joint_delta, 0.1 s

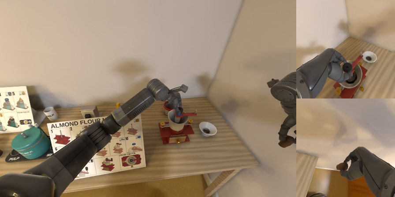R joints 104 56 -104 96 72 -115 121, 443 -414 303, -15 0 -99, 0 -100 0, 13, tips 15 27 124, 15 64 125, 6 45 63, -10 42 56, -22 41 51. L joints 55 12 -45 82 41 -71 46, 580 -29 236, -6 -42 -91, -99 15 0, 19, tips 17 -23 124, 15 -68 125, 7 -45 63, -10 -43 56, -22 -42 51. Torso joints 349. Base. Camera 81 19 693, 75 19 -63, 24 -97 0

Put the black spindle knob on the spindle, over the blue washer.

R500500500500500500500487t502515496i502486496m500500500r500500500l501499501 L499498499498499501500485t500489498i502511497m500501500r500501500l501501501 B500500500
